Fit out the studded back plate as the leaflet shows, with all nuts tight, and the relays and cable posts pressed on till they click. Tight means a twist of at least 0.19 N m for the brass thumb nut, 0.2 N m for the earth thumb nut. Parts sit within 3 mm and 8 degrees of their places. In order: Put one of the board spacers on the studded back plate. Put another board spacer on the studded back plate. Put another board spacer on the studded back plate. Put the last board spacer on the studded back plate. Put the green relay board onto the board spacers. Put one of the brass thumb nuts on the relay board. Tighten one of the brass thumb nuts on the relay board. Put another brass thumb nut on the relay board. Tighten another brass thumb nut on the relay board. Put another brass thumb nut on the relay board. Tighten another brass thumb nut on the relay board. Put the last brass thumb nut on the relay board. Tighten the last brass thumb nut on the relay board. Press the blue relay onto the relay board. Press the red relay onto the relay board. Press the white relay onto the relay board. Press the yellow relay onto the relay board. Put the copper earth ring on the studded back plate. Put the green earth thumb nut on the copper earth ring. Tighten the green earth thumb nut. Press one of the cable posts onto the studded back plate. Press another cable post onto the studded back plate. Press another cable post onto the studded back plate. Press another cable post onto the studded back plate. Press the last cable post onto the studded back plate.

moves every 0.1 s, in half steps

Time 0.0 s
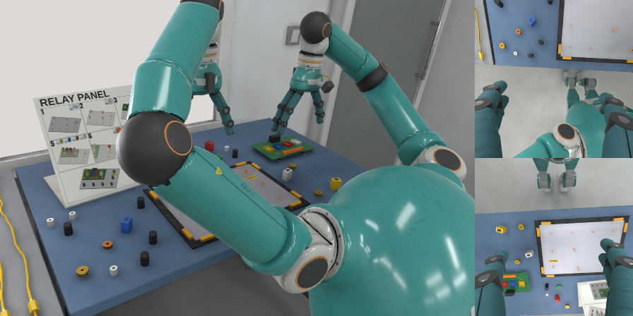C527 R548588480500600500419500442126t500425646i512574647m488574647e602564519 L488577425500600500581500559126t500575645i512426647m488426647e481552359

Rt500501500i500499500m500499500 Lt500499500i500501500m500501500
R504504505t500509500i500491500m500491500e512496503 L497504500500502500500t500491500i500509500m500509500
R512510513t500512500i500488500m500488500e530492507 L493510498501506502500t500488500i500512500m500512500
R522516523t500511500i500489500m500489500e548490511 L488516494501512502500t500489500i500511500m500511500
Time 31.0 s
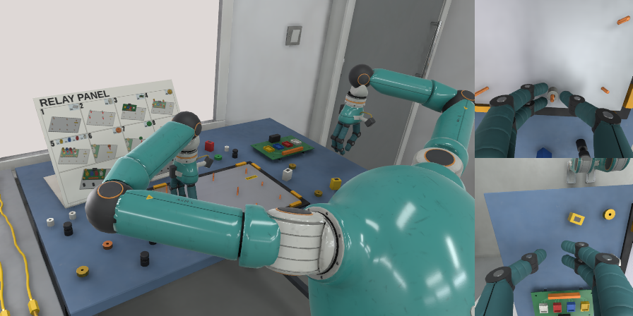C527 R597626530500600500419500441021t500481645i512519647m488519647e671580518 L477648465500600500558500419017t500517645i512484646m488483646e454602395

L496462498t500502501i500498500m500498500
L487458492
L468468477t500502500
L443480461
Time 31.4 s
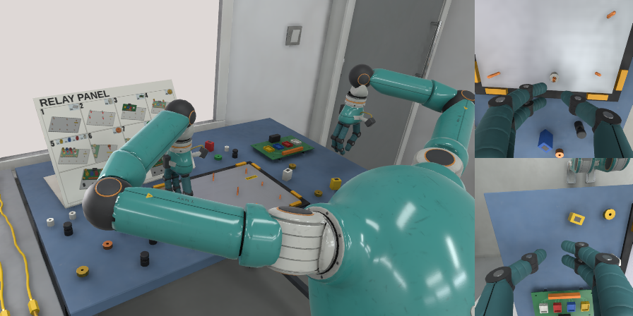C527 R597626530500600500419500441021t500481645i512518647m488519647e671580518 L472640461500600500558500419020t500519646i512482646m488482646e454598392

L423492448
L417498443
L415500441
L414500442
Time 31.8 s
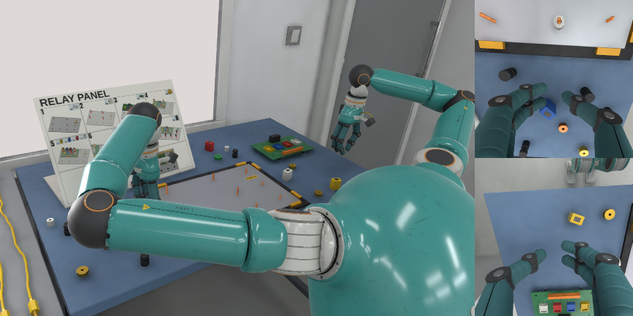C527 R597626530500600500419500441021t500481645i512518647m488519647e671580518 L454640449500600500559500419021t500520645i512482646m488482646e454595377

L413500441e512476443
L414502442
L415500441
L415500441
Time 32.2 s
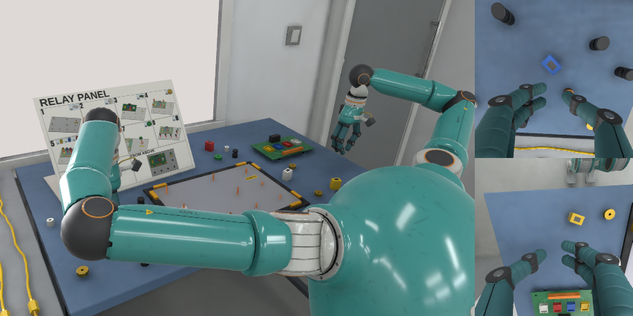C527 R597626530500600500419500441021t500481645i512519647m488519647e671580518 L434640436500600500558500419021t500520645i512482646m488482646e456591366

L417502443
L419502446
L433502455
L453500468
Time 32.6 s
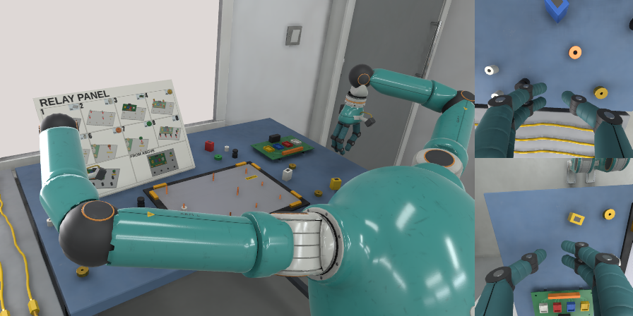C527 R597626530500600500419500441021t500481645i512519647m488519647e671580518 L420640426500600500559500419021t500520645i512482646m488482646e458590362

L473500480
L490500493
hold
hold
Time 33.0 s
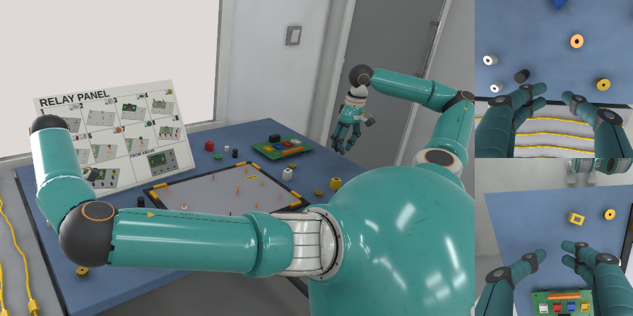C527 R597626530500600500419500441021t500481645i512519647m488519647e671580518 L416640423500600500559500419021t500520645i512482646m488482646e458590362

hold
hold
B504501500
B516503500
B531506500
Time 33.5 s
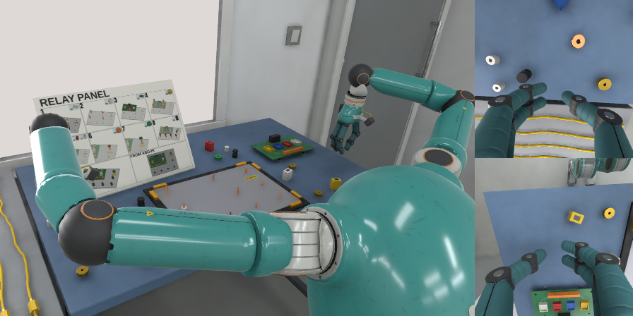C527 R597626530500600500419500441021t500481645i512518647m488519647e669580520 L415639424499600500558501419021t500520645i512482646m488482646e456590363

B543509500
B549510500
B548510500
B539508500
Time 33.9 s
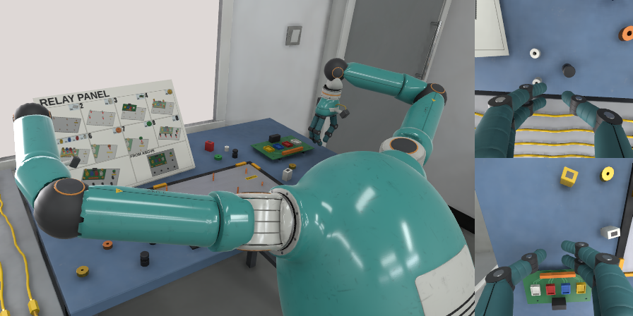C527 R580626546500600500419500441021t500481645i512519647m488519647e654580534 L399640439500600500559500419021t500520645i512482646m488482646e441590377

B525505500
hold
hold
L506498495 B500500500
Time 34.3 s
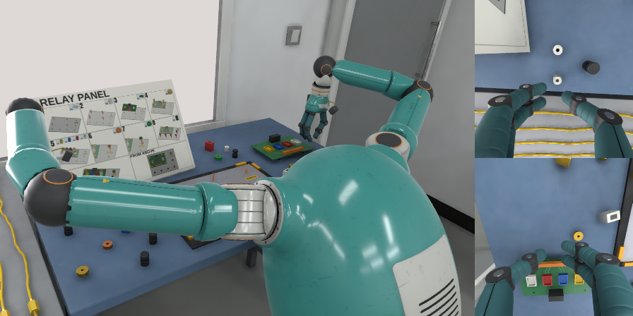C527 R575626550500600500419500441021t500481645i512519647m488519647e649580539 L394640444500600500559500419021t500520645i512482646m488482646e436590382

L510512497
L513528500
L516536498
L516536495
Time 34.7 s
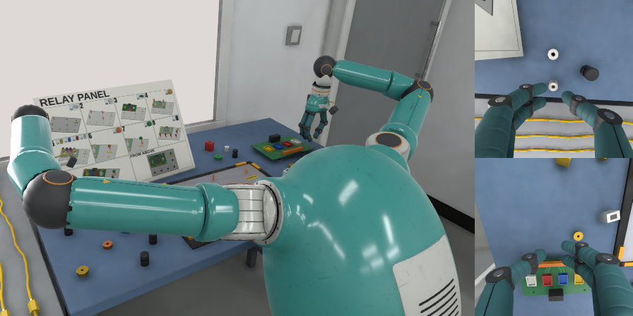C527 R575626551500600500419500441021t500481645i512519647m488519647e648580539 L396644444500600500558500419021t500520645i512482646m488482646e436590380

L509536498
L501530502
L498516501
hold
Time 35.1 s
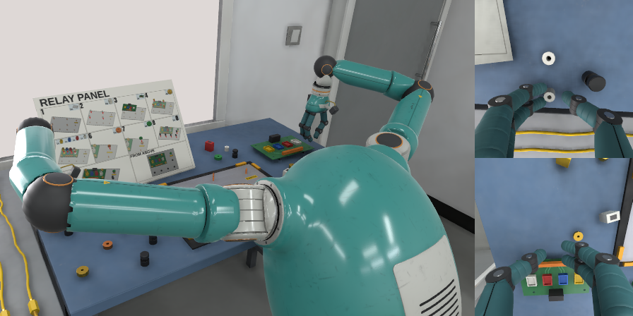C527 R575626550500600500419500441021t500481645i512519647m488519647e648580539 L397651443500600500559500419021t500520645i512482646m488482646e436590379

hold
Lt500496500i500504500m500504500
Lt500495500m500505500
Li500504500
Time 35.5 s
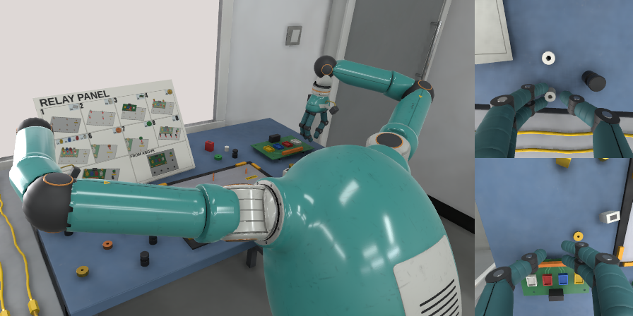C527 R575626550500600500419500441021t500481645i512519647m488519647e648580539 L397651443500600500559500419016t500517645i512484646m488484647e436590379

Lt500495500i500505500m500505500
Lt500495500m500505500
Lt500495500i500505500m500505500
Lt500499500i500505500m500505500
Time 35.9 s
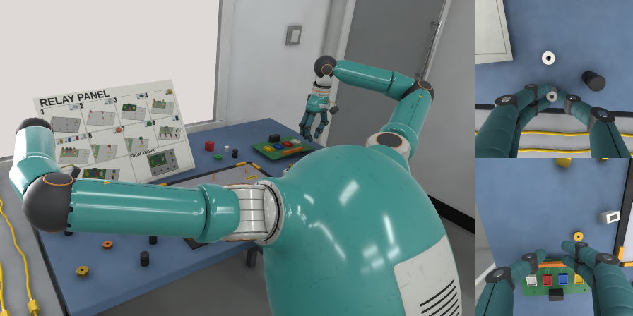C527 R575626550500600500419500441021t500481645i512519647m488519647e648580539 L397651443500600500559500419007t500512646i512489647m488489647e436590379

Lt500498499i500501499m500502499
Lt500493497i500504498m500505498
Lt500488495i500506497m500507497
Lt500487494i500508496m500508496
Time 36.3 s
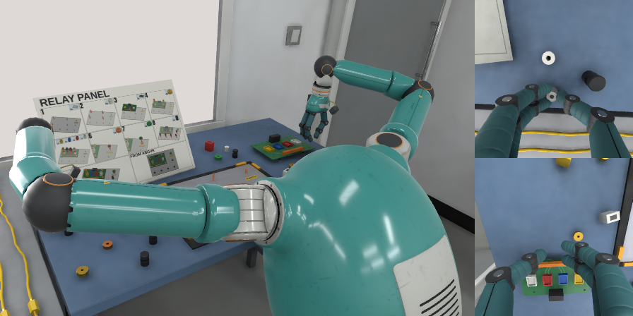C527 R575626550500600500419500441021t500481645i512519647m488519647e648580539 L397651443500600500559500419004t500511645i512489646m488490647e436590379

Li500509497m500509496
Lt500489495m500510496
Li500508497
hold
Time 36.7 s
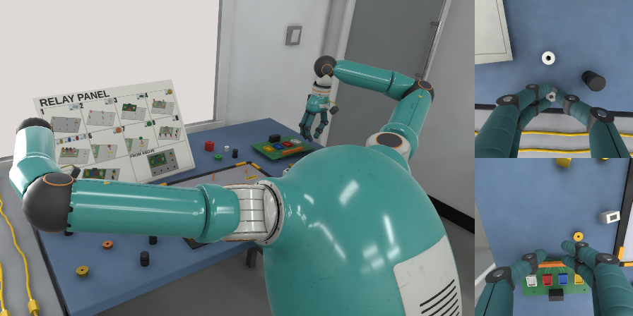C527 R575626550500600500419500441021t500481645i512519647m488519647e648580539 L397651443500600500559500419003t500510645i512490646m488490647e436590379

hold
L501482502
L507464502
L530454513500504500500
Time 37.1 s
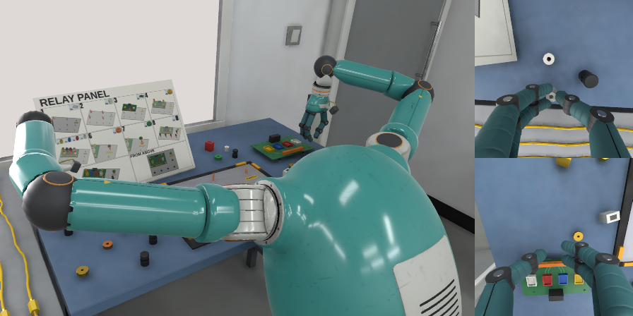C527 R575626550500600500419500441021t500481645i512519647m488519647e648580539 L398647443500600500559500419003t500510645i512490646m488490647e437590379

L558452524500508500500t500491497i500506498m500509497
L578466531500512500500t500493497i500505498m500507497
L591482537500514500500m500508497
L596490541499516498500
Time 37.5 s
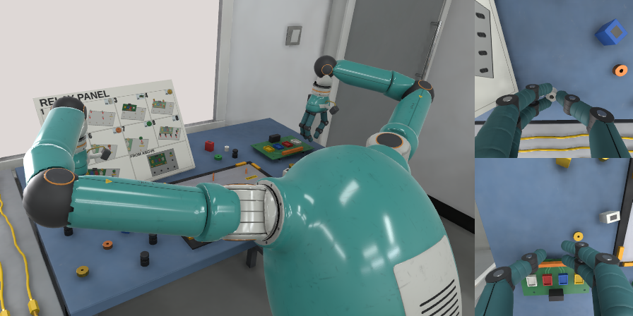C527 R575626550500600500419500441021t500481645i512519647m488519647e648580539 L417639451499600500550501413004t500511645i512490646m488490647e437588379

L596494541499516498500t500491496i500507497
L596496541500516500500t500490496m500509496
L597496539500516500500t500489495i500508497m500510496e488508534
L597496539500518497500
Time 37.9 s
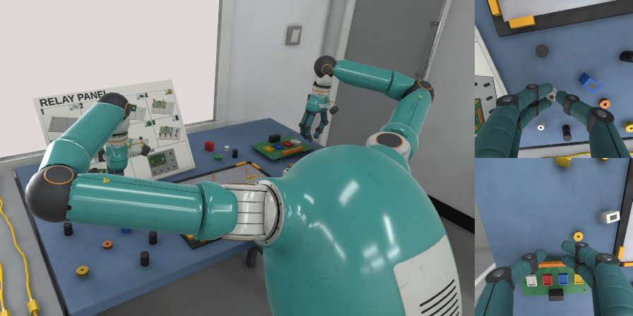C527 R575626550500600500419500441021t500481645i512519647m488519647e648580539 L436638459499600500540500409004t500511645i512490646m488490647e435590385

L596496541500518497500
L596496541499516498500
L596496541499516498500
L596496541500516500500
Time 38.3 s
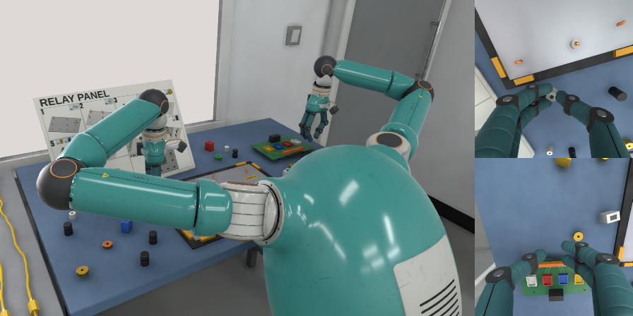C527 R575626550500600500419500441021t500481645i512519647m488519647e648580539 L460637469500600500527500404004t500511645i512490646m488490647e432594400

L597496539500516500500
L597496539500516497500e504504592
L596496541500516497500e514488595
L596494541500516500500e521482597
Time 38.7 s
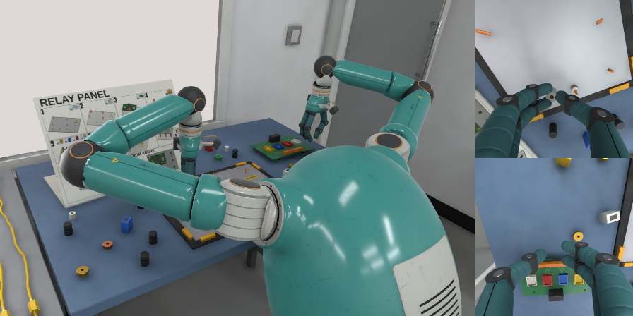C527 R575626550500600500419500441021t500481645i512519647m488519647e648581539 L481636478499600500515500401004t500511645i512490646m488490647e433595421

L596494541500518500500e527488600
L596496541502518499500e537478595
L595498539500516497500e544478592
L591498537499516498500e549484588
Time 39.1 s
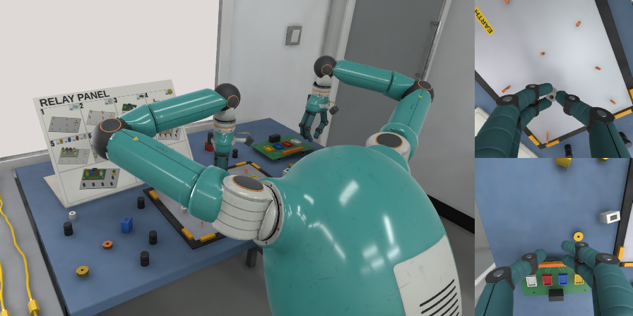C527 R575626550500600500419500441021t500481645i512519647m488519647e648580539 L503635486500600500502500400004t500511645i512490646m488490647e441591442

L581506534500516500500
L554516525502512499500
L527524512502508499500
L510516503
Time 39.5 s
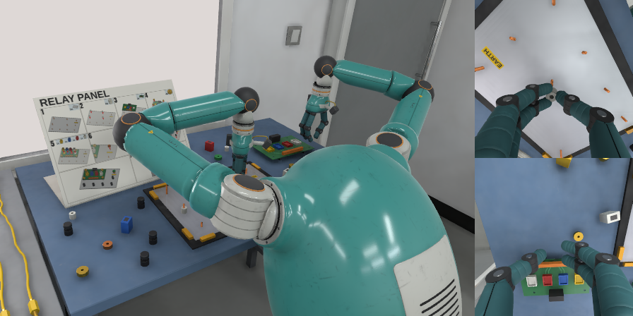C527 R575626550500600500419500441021t500481645i512518647m488519647e648580539 L513639491500600500493500400004t500511645i512490646m488490647e449592455

L503504500502502499500
L500500500
hold
hold
L500504500
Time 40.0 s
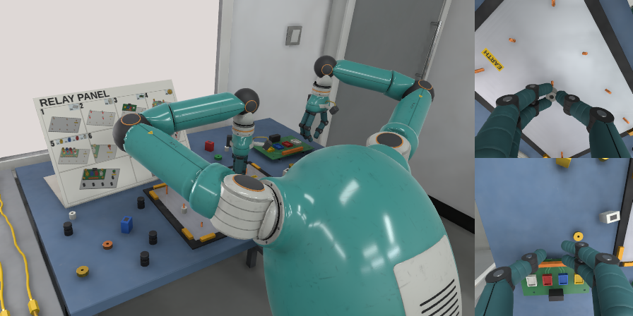C527 R575626550500600500419500441021t500481645i512519647m488519647e648580539 L513639491500600500493500400004t500511645i512490646m488490647e449592455

L503508500
L503510500
L501510502
L500510500
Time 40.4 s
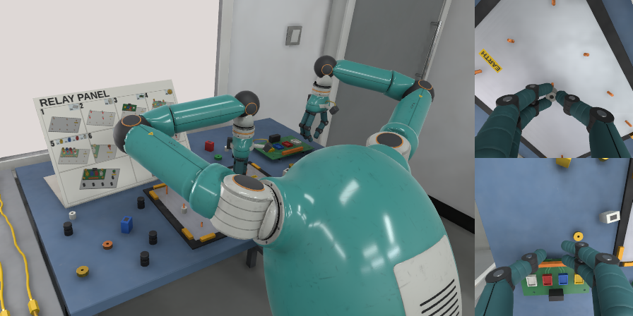C527 R575626550500600500419500441021t500481645i512519647m488519647e648580539 L513641491500600500493500400004t500511645i512490646m488490647e449593455

L500510500
L500510500
L500510500
L500510500
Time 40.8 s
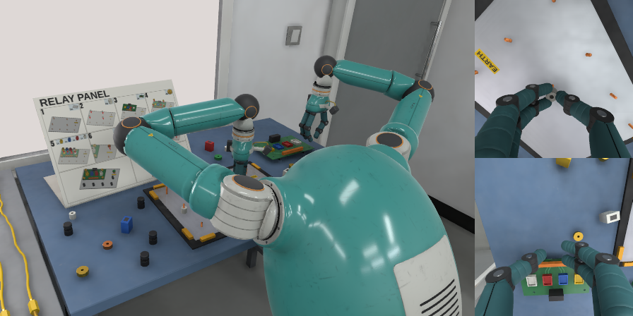C527 R575626550500600500419500441021t500481645i512519647m488519647e648580539 L513643491500600500493500400004t500511645i512490646m488490647e448595455

L500510500
L500512500
L500512500
L500510500
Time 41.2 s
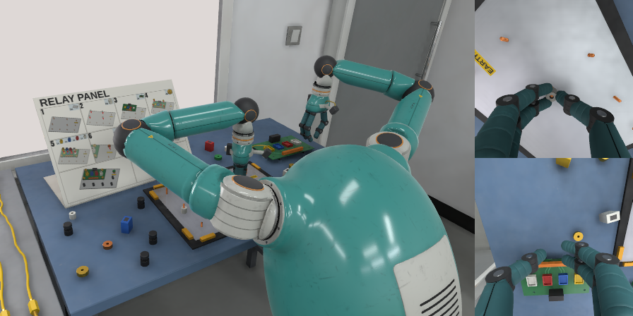C527 R575626550500600500419500441021t500481645i512518647m488519647e648580539 L513646491500600500493500400004t500511645i512490646m488490647e448596455

L500510500
L500510500
L498510501
L498510501
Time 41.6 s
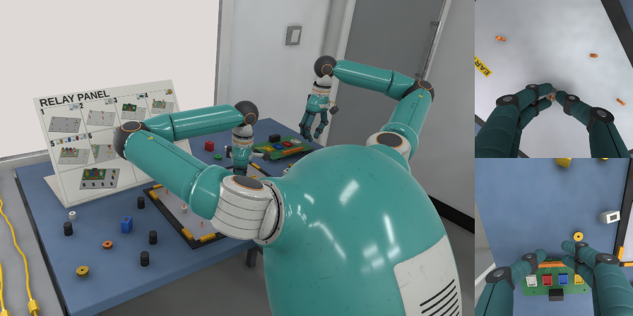C527 R575626550500600500419500441021t500481645i512518647m488519647e648580539 L513648491500600500493500400004t500511645i512490646m488490647e448598455

L500510500
hold
Lt500492497i500506498m500509496
Lt500490496i500507497
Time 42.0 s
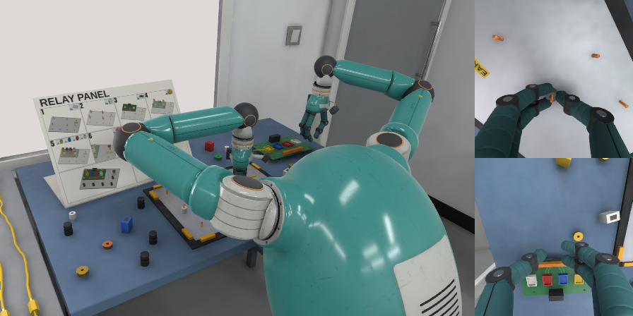C527 R575626550500600500419500441021t500481645i512519647m488519647e648580539 L513649491500600500493500400004t500511645i512490646m488490646e448598455

Li500508497m500510496
R498500501 Lt500492497i500506498m500507497
R488502504500498500500 Lt500497499i500502499m500502499
R475504506500496500500 Lt500501500i500499500m500499500
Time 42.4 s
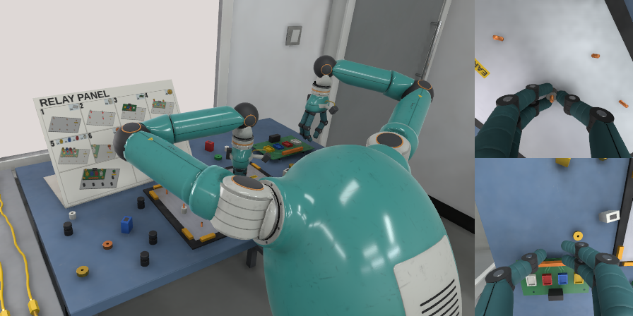C527 R574626551500600500419500441021t500481645i512519647m488519647e647580540 L513649491500600501493501400004t500511645i512490646m488490646e448598455

R460506510500494500500 Lt500502500i500498500m500498500
R445506514500492500500 L500500500t500503500i500496500m500497500
R435508517500490500500 L500484500t500504500i500495500m500496500
R428508517500490500500 L497466500m500495500
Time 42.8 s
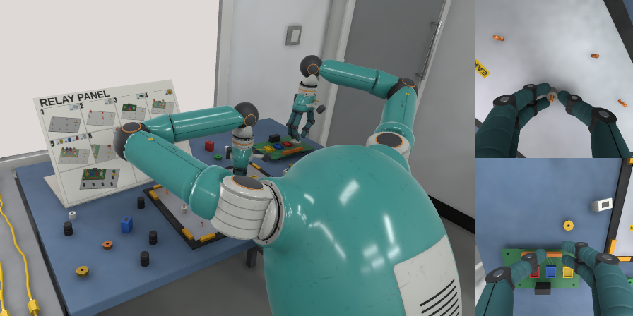C527 R564627553500600499422500437021t500481645i512519647m488519647e636581545 L513649491500600500493500400010t500514646i512487646m488488646e448598455

R424508519500492500500 L485458496500504500500t500505500i500495500m500494500
R424510519501492502500 L469460488500506500500m500496500
R424510519501490502500 L439472479500510500500
R423510518501490502500e424502512 L412484469498512501500
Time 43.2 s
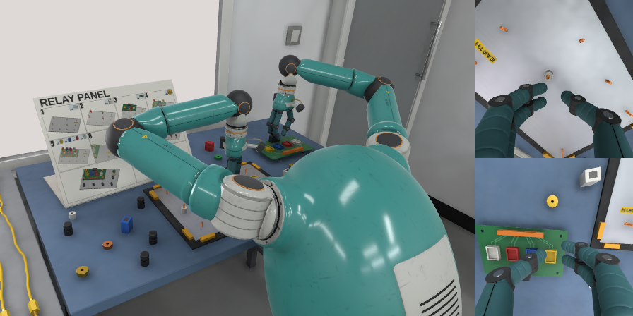C527 R546630558500600499428499431021t500481645i512519647m488519647e620583551 L506640488500600501488501401020t500519646i512482646m488482646e444594448

R422510519502492499500 L396492465498512501500
R422508519503492500500 L395496464500514500500
R424508519501490502500 L395498464500514500500e466498395
R426508518501490502500 L398498464498514501500e475490396
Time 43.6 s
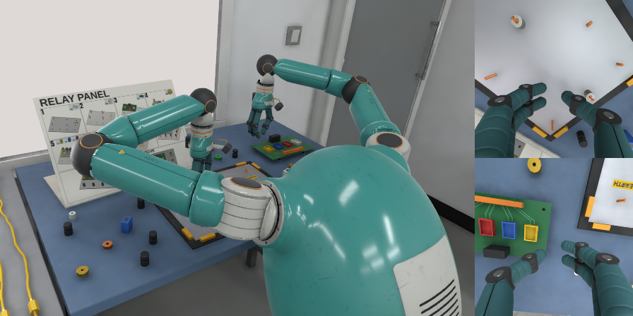C527 R529632562501600499433500426021t500481645i512519647m488519647e602584552 L483638481500600500478500402021t500519646i512482646m488482647e434594426

R424510519501492502500 L398496464498514501500
R424510519501492502500 L396496465500514500500
R424512519501490502500 L393498465500514500500
R426510518501490502500 L396498465501514502500
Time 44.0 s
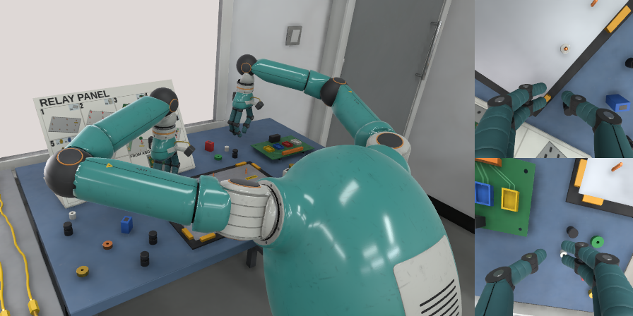C527 R512634566500600499438499422021t500481645i512519647m488519647e585587549 L460638473501600500468500405021t500519646i512482646m488482647e432592405

R435514517501492502500 L396496465500514503500
R447518513503492500500 L396496465498514501500
R467520510502492499500 L396496465500514500500
R485520504500494500500 L396498465501514502500
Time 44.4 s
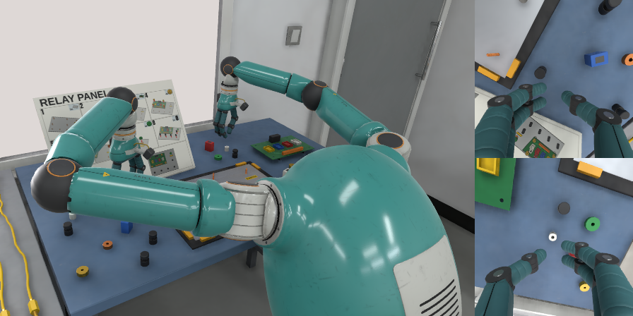C527 R501638569501600499443500418021t500481645i512519647m488519647e570589544 L436637465501600500458500409021t500519646i512482646m488482647e433591391

L398498464500514503500
R500504500 L398496464500514503500
L399500466500514500500
L410506470500514500500e502496496
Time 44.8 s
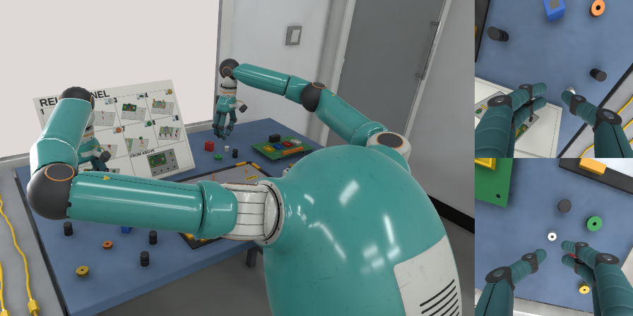C527 R500640569500600499444500417021t500481645i512519647m488519647e570590545 L414637457501600500449501414021t500519646i512482646m488482647e434590387

L437516480500510503500
L466520488500508503500
L486516495
hold
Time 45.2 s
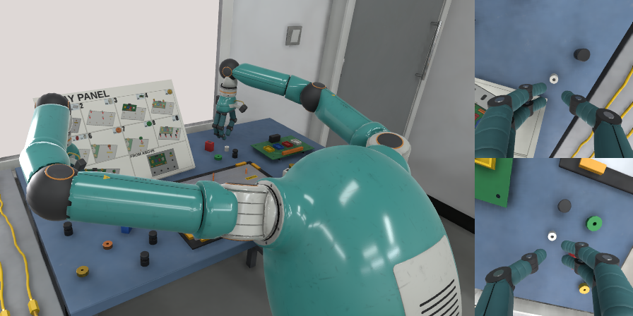C527 R500640569500600500444500417021t500481645i512519647m488519647e570590545 L404640454500600500444500417021t500519646i512482646m488482647e434590386

hold
hold
R507514500e512502506
R513530498e521506512
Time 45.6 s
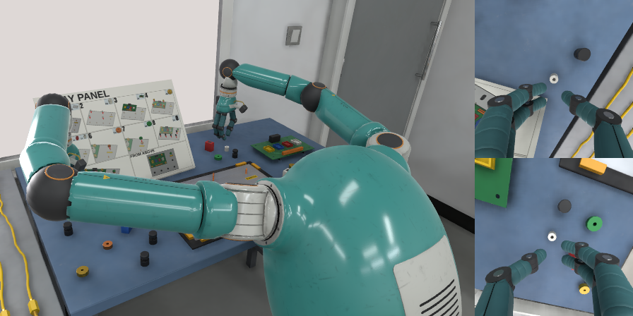C527 R500640569500600500444500417021t500481645i512519647m488519647e571590545 L404640454500600500444500417021t500519646i512482646m488482647e434590386

R516542498
R512546499
R507544500
R503530500
